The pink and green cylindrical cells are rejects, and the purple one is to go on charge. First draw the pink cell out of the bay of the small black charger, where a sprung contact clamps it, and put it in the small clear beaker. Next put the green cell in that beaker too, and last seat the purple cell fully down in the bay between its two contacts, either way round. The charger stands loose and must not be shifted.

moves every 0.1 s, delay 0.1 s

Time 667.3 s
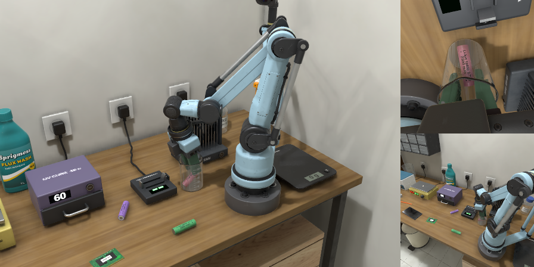C528 R494672519522597513447500585025

hold
R500500500
hold
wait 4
R500499500498500502500
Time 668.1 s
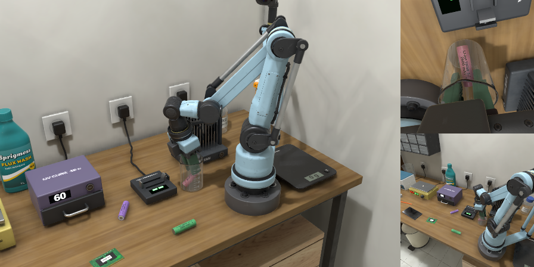C528 R494672519522597514447500585020

R499498500497500504500
R498496499495500508500
R497493498493499511500
R497488497493500511500
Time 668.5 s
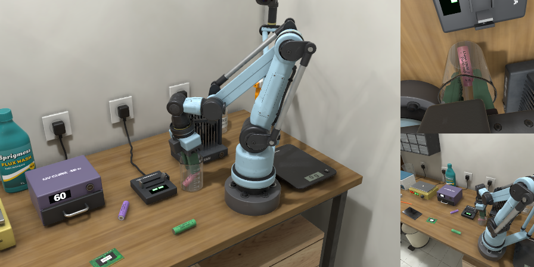C528 R494671519517598510447500585020

R497482498494500510500
R498475498496500506500
R499470496498500502503
R498470488501500499500
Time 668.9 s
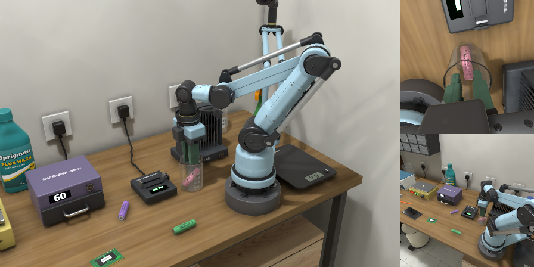C528 R493665518504600502447500585020

R497474478503499496508
R494484465504499494500
R492493456505499493506
R491503450505499492500
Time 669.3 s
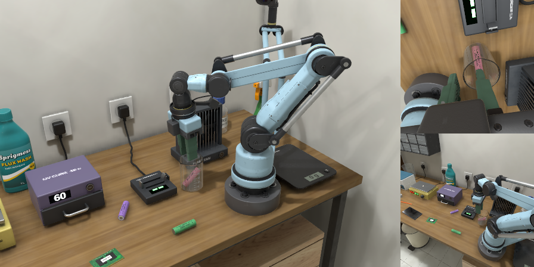C528 R491654508509599506446500584034

R491510448505499492505
R491516448505500492500
R491520448505500492500
R492524450505499491500
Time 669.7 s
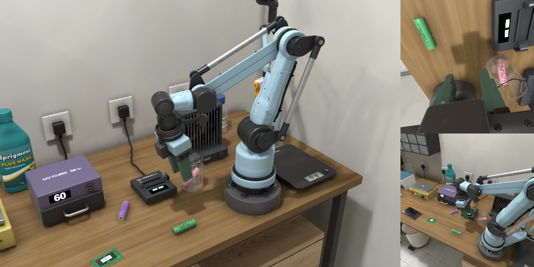C528 R487658488519597514445499584039

R493528453505499491500
R495530460504500492500
R497531467504500494500
R499525478502500495500
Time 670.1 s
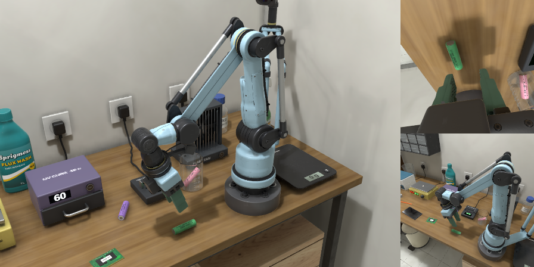C528 R484667472529594520444499583039

R499517487501499497500
R500509495500500498500
hold
hold
